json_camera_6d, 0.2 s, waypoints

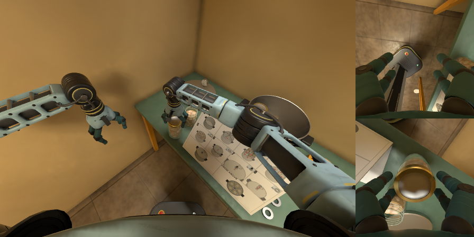R -14 13 682, 0 60 80, -95 -24 19, 76, tips 19 -46 131, 19 46 131, -19 46 131, -19 -46 131. L -267 52 528, 0 60 80, 65 -61 45, 76, tips 18 47 131, 19 -46 131, -19 -46 131, -19 46 131. Base. Head 0 53. Camera 683, 0 -60 -80
{"right": {"position": [-0.014, 0.013, 0.682], "rotation": [-0.305, 0.762, -0.572, -0.952, -0.242, 0.185], "gripper": 0.076, "thumb": [0.019, -0.046, 0.131], "index": [0.019, 0.046, 0.131], "middle": [-0.019, 0.046, 0.131], "ring": [-0.019, -0.046, 0.131]}, "left": {"position": [-0.267, 0.052, 0.528], "rotation": [-0.760, -0.519, 0.391, 0.650, -0.610, 0.454], "gripper": 0.076, "thumb": [0.018, 0.047, 0.131], "index": [0.019, -0.046, 0.131], "middle": [-0.019, -0.046, 0.131], "ring": [-0.019, 0.046, 0.131]}, "base": [0.000, 0.000, 0.000], "head": [0.001, 0.924]}

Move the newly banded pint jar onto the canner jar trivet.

{"right": {"position": [-0.014, 0.012, 0.682], "rotation": [-0.297, 0.763, -0.574, -0.955, -0.235, 0.182], "gripper": 0.075, "thumb": [0.019, -0.045, 0.131], "index": [0.019, 0.046, 0.131], "middle": [-0.019, 0.046, 0.131], "ring": [-0.019, -0.046, 0.131]}, "left": {"position": [-0.267, 0.052, 0.529], "rotation": [-0.760, -0.520, 0.390, 0.650, -0.609, 0.455], "gripper": 0.077, "thumb": [0.018, 0.047, 0.131], "index": [0.019, -0.046, 0.131], "middle": [-0.019, -0.046, 0.131], "ring": [-0.019, 0.047, 0.131]}, "base": [0.000, 0.000, 0.000], "head": [-0.001, 0.924]}
